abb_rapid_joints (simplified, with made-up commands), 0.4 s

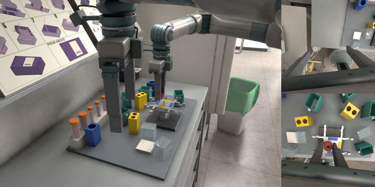R joints 91 44 -90 108 -90 90 -97, 588 -224 1049, 1 0 -100, -33 -95 -1, 30. L joints 122 33 -112 90 -64 88 -129, 635 204 1231, 0 0 -100, 0 -100 0, 128. Torso joints 787. Base. Camera 523 620 1484, 15 -88 -45, -99 -16 -2
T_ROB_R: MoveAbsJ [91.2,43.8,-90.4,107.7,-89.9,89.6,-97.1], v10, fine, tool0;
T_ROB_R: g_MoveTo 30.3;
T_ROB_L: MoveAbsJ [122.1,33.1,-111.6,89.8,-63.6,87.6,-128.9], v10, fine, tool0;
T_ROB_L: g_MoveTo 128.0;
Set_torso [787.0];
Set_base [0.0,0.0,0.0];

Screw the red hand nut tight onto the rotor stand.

T_ROB_R: MoveAbsJ [90.1,46.9,-90.6,111.2,-90.3,89.1,-101.7], v80, fine, tool0;
T_ROB_R: g_MoveTo 20.5;
T_ROB_L: MoveAbsJ [122.1,33.1,-111.6,89.8,-63.6,87.6,-129.0], v10, fine, tool0;
Set_base [0.1,0.0,0.0];
